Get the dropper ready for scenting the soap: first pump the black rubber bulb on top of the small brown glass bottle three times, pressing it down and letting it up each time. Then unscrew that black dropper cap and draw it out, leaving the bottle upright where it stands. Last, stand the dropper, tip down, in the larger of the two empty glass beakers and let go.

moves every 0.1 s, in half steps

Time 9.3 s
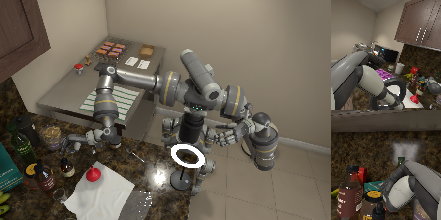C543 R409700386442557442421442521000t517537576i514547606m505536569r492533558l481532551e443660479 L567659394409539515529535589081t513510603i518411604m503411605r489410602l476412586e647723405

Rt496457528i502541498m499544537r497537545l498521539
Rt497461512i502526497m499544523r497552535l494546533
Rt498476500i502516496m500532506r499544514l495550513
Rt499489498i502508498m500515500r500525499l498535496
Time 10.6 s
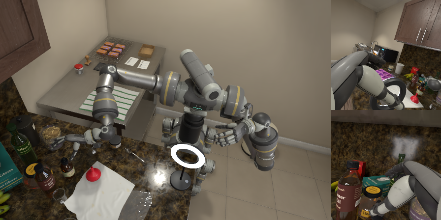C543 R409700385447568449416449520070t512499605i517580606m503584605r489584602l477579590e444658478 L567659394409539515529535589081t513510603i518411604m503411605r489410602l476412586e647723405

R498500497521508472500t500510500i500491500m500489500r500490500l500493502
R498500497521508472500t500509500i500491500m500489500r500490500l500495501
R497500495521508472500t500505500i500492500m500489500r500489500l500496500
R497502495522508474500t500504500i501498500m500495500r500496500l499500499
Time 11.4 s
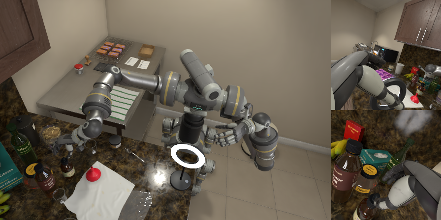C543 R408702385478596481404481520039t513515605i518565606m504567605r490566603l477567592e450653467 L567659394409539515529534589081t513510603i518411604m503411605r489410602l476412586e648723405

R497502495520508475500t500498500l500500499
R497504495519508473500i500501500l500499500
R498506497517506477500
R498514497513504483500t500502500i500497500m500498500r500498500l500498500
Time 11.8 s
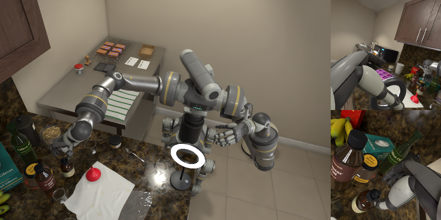C543 R409703384496600496403497524041t512513605i518565605m504566605r490566603l477568592e453655458 L567659394409539515529534589081t513510603i518411604m503411605r489410602l476412586e647723405

R499526498508502491500t500505500i500495500m500495500r500494500l500495500
R498538501t500505500i500495500m500495500l500495500
R498542501t500505500i500494500m500495500r500494500l500495500
R498538501500502500500t500504500i500494500m500494500r500494500l500495500
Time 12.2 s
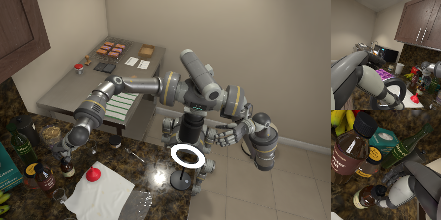C543 R408710384500600500403500525030t513518605i518559606m504561605r490560603l477563592e454658455 L567659394409539515529534589081t513510603i518411604m503411605r489410602l476412586e648723405

R500524500t500504500i500494500m500495500r500494500l500495500
Rt500504500i500498500m500494500r500494500l500495500
Rt500499500m500494500r500494500l500495500
Rt500503499i499496499m500499499l500494500
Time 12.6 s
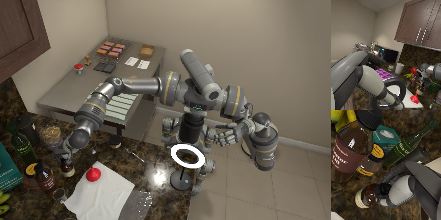C543 R408713384500600500403500526024t512519605i518556606m504555606r490552603l477556592e453659455 L567659394409539515529535589081t513510603i518411604m503411605r489410602l476412586e648723405

Rt501510498i499493499m500499499l500495500
Rt501512498i500494499
Rt501512497i500493498m500498499
Rt501512497i500492497m500496498
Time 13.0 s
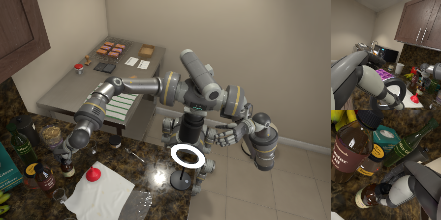C543 R408713384500600500403500525023t512521604i518556606m503556606r490550603l477551592e453659455 L567659394409539515529534589081t513510603i518411604m503411605r489410602l476412586e648723405

R500496500i499491497 L496498500
R500470500 L472492504504498495500
R500440500t501512497 L446486510509496492500
R503414501t501514497 L423480514513494490500
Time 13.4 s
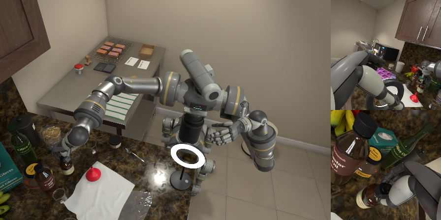C543 R408707384500600500403500525022t512521604i518556605m503556605r490550603l477551592e454657455 L561658395410541515529531591081t513510603i518411604m503411605r489410602l476412586e644718401

R512404505t501515496i499490497 L408478516514492488500
R542422517t501516496m500495499 L399480517515492487500
R574452531 L397484518516490488500
R590476540i500489497 L397490518518488492500
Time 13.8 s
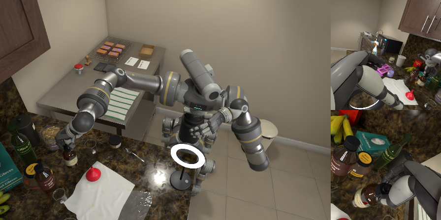C543 R415692387500600500403500525022t512521604i517556605m503556605r490550603l477551592e455648461 L543654398413547515526519595081t513510603i518411604m503411605r489410602l476412586e625702392

R597490541 L397498518519486496500
R600498541 L396508516520486498500e415462496
R601500543 L398518515519484501500e440450500
R598498542 L402530515519482505500e462448501
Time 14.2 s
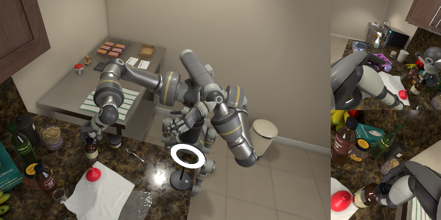C543 R438690397500600500403500525022t512522604i518556606m503556606r490550603l477551592e454643471 L517656401413547512515502599081t513510603i518411604m503411605r489410602l476412586e607692390

R592498539 L409542514519480510500e459468505
R574500531 L414556511519482512500e443508510
R552500523 L419566508515482514500e436538514
R529500511 L423574507512484516500e441552518
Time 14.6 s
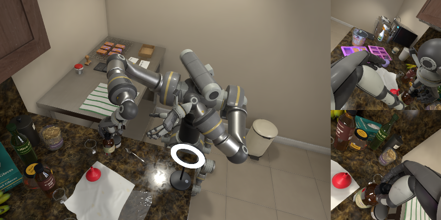C543 R454689405500600500403500525022t512522604i518555606m503556606r490550603l477551592e454641475 L497667403408538506502489599081t513510603i518411604m503410605r489410602l476412586e596692392

L429578509506486518500e449558520
L435584507498488517500e461562520
L439586505492492514500t500499501i500502501m500502500r500502500l500501501e473550518
L446584506485498511500i500501500m500501500r500504500l500503502e487524510
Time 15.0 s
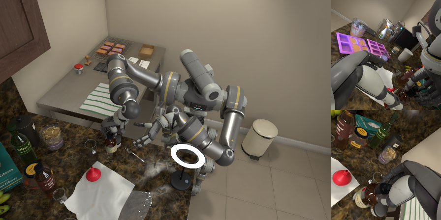C543 R456689405500600500403500526022t512522604i518555606m503556606r490550603l477551592e455641474 L484682404404528498495488599081t513510603i518411604m503411605r489410602l476412586e587704396

L451578507480502509500t500489503i500506502m500503501r500506500l500504502e494498501
L461566504479504508500t500495501i500502501m500501500r500501500l500499500e492498502
L471548503484504505500i500504501m500504500r500502500l500501500e492510507
L487526501491502501500i500502500r500502500l500502501
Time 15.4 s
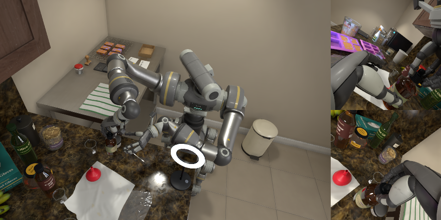C543 R456689405500600500403500526022t512522604i518555606m503556606r490550603l477551592e455641474 L473699405402521497497503600076t513503605i518416606m503414605r489414602l477415587e585705397

Lt500497501m500501500
L500502500t501478501i500506501m500505500
L500502500t500501500i500494499m500501500
Li500495498m500501500
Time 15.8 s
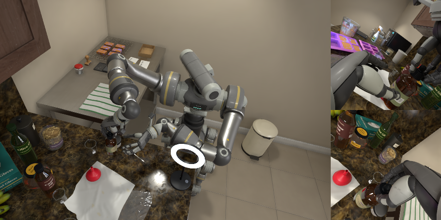C543 R456689405500600500403500526022t512522604i518555606m503556606r490550603l477551592e455640474 L473700405402521496497505600059t513492606i517424608m503418605r490417602l477418589e584705398

Lt500498500i500497499m500503500
Lt501477499i500508501m500507500
Lt501468497i500512501m500509500
Lt499513498i500492498m500497500
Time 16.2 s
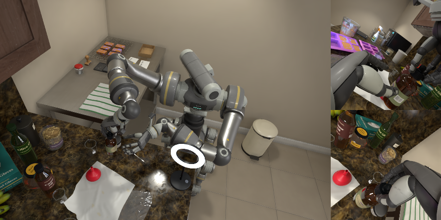C543 R456689405500600500403500526022t512522604i518555606m503556606r490550603l477551592e455640474 L473700405402521496497505600048t513485606i517428608m503422605r490417602l477418589e584705398

Lt499524499
hold
Li501492498
L497500499
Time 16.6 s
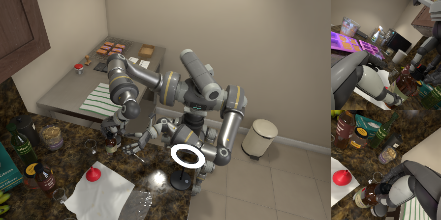C543 R456689405500600500403500526022t512522604i518555606m503556606r490550603l477551592e455640474 L473700405402521496497505600071t512503605i517421607m503418605r490417602l477418589e584705398

L478504499
L458510499t500499500i500493498m500501500r500502500l500502501
L444512502t500496500i500497498m500505500r500505500l500505502e456502521
Rm501494497 L441514502t500492500i500501499m500508500r500508500l500507503e455498522
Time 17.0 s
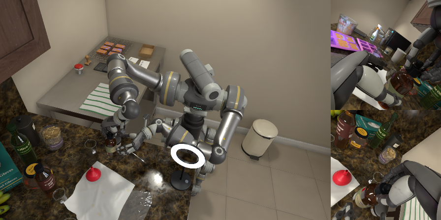C543 R456689405500600500403500526022t512522604i518555606m503556606r490550603l477551592e455640474 L467701405402521496497505600072t512503605i518419607m503418605r490418602l477419590e578706401

L447512500t500490500i500506499m500510500r500510500l500509502e457498522
L456510500t500489500m500510500r500511500l500510501e465500520
L472504500t500489500m500511500r500511500l500511500e480500514
Lt500490500i500503499m500511500r500511500l500510499e494500506
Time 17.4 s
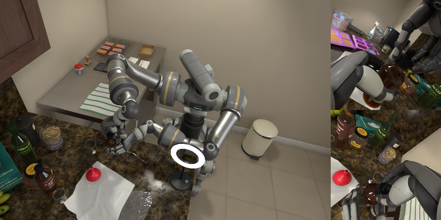C543 R456689405500600500403500526022t512521604i518555606m504555605r490550603l477551592e455641474 L455704405402522497498505600050t513491605i518425606m503431606r490432602l477433592e571706405

Lt500502500i500507500m500499500r500504500l500503500
Li500510500r500498500l500503500
Lt499502500i500511500
Li500510500
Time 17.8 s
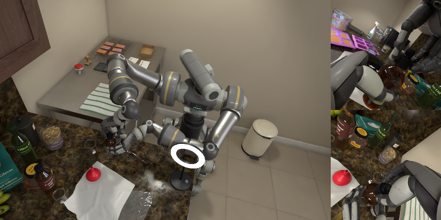C543 R456689405500600500403500526022t512521604i518555606m504555605r490550603l477551592e455641474 L455704405402521496497505600049t513494605i518434606m503431606r489433602l477439592e571706405

Lt501483498i500505499m500506499r500502500l500497500
Lt503463492i500512497m500511498r500505499
Lt505450481i499521493m500515496r500507499
Lt505455482i499523493r500507499l499500500
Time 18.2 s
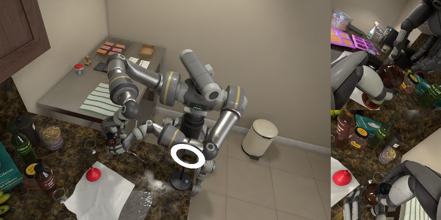C543 R456689405500600500403500525022t512521605i518555606m504555605r490550603l477551592e455640474 L455704405402521497498505600042t513489605i518435605m503433605r489434602l477436592e570706405

Rt502519494i499488496 Lt505453480i499527492m501517496l500503500
Rt504533486i498481493m500491497 Lm501517496r501507499l500504500
R500500500500498500500t506543476i498475489m500487495 Ll501504500
R500498500500482500500t506542475i499474488 L502500499501500502500l501504500
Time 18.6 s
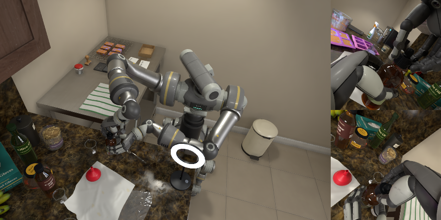C543 R456689405500600500403500525020t512523604i518555605m503555605r490550603l477551592e455641474 L455704405402522497498505600042t513489605i516436605m503435605r489434602l477438592e570706405

R501498502500464500500t507543475i499472487m501484493r500498500l500498500
R499498503500448500500 L500500500
R499498503500438500500t505541476
R501498502500432500500
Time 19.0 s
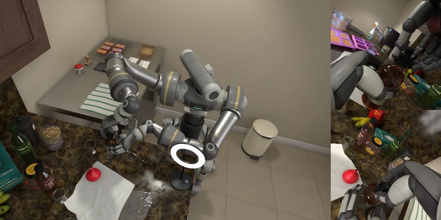C543 R456689405500600500400500496019t517523604i517556606m503554605r490548603l477550592e450644482 L455704405402521496497505600041t514489605i516436605m503435605r489435602l477439592e570706405

R501498502500426500500t499541475i500470486m501487494
R501498502499412498500t495541476
R500498500499400498500e459580565 Lt501453480l500503500
R501498502499392498500t488538477i501468485m502490495
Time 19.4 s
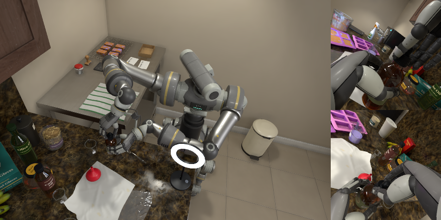C543 R456689405500600501420500440014t527527603i515557606m502550604r490548603l477549592e443656494 L455704405402521496497505600041t516489605i516435605m503435605r489436602l477439592e570706405

R501500502499390498500t489533483i501472488m502491496
R501498502499392498500t496513496i501489497m501496498 Lt500453479l502503499
R499498503500396500500t506501499i499500500m500497499
R498500501500398500500t507501499m500497499r500501500l500501500
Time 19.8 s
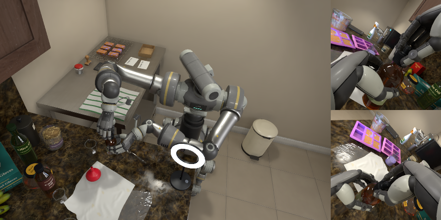C543 R456689405500600500498500400019t523525604i517559606m502554605r490548603l477549592e439669501 L455703405402521496497505600041t514489605i516436605m503435605r489435602l477440591e570706405

R500500500500396500500i499500500m500499499r500502500l500502500
R501498502500394500500t501500499i499499499
R499498503500392500500i499500499m500501499r500502500l500502500
R500498500500392500500i499499499e508474433
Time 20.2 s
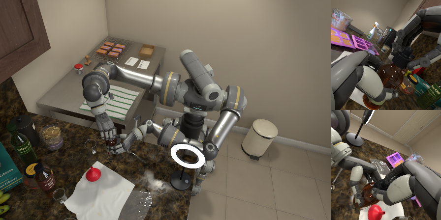C543 R456689405500600500570500428020t527525603i515562606m502553604r490550603l477551592e439665495 L455703405402521497498505600041t512490604i516437605m503435605r489435602l477439591e570706405

R500498500500392500500t497499501i501497499r500503500l500503500
R501500502500392500500t487506500i503491498m502499500r500502500l500502500 L501500497
R500500500500392500500t490515497i502486497m501496500r500500499l501500500
R500500500500412500500t495511497i501489498m501498500r500501500l500501500 Li501524493m500514496l500503500
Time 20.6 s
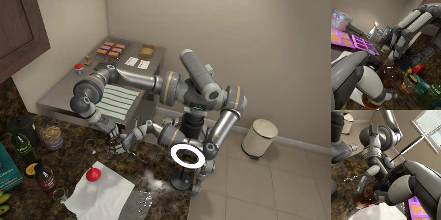C543 R456689405500600500600500491020t520525604i517561605m502555605r490552603l476554592e444660477 L455704405402521497498505600042t511491604i516437605m504436605r489435602l477439591e570706405

R500500500500440500500t495501499i501497499m501503500r500507500l500507501
R499498503500468500500t495491501i501503500m500508500r500511500l500511500
Rt495489501i501505500m501509500r500510500l500511500
Rt497489501i500505500m501508500r500508500l500507499 Lt506453481i499523493
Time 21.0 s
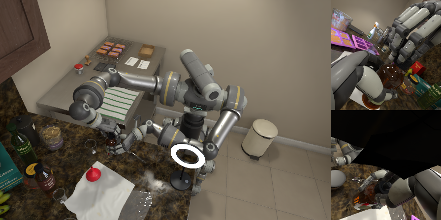C543 R456688405501600500595500530032t514519605i518563606m502562605r490561602l477563592e446659470 L455704405402521496497505600041t511490604i518437605m503435606r489435602l477439591e571706405

Rt499494500m501504500r500504500
Rt499498500i500501500m500501500l500502500
Ri500499500
R502504503500512500500m500499500
